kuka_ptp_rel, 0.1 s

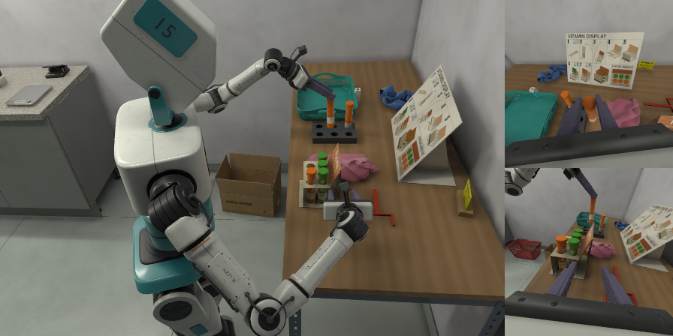R joints 31 38 -28 97 -87 59 -50, 538 -79 123, 30 85 -42, 95 -32 2, 60. L joints 51 45 -25 103 -135 80 23, 649 306 256, 79 -10 -61, -11 -99 2, 32. Torso joints 387. Base. Camera 120 -895 966, 14 77 -63, 97 -24 -8

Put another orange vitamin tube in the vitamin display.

R: PTP_REL {A1 -0.09, A2 -0.02, A3 -0.02, A4 -0.02, A5 -0.02, A6 -0.06, A7 -0.10}
L: PTP_REL {A1 -3.11, A2 1.67, A3 2.57, A4 3.14, A5 5.50, A6 -1.95, A7 -3.93}
L: GRIP(22.8)
SET_torso({t1 1.0})
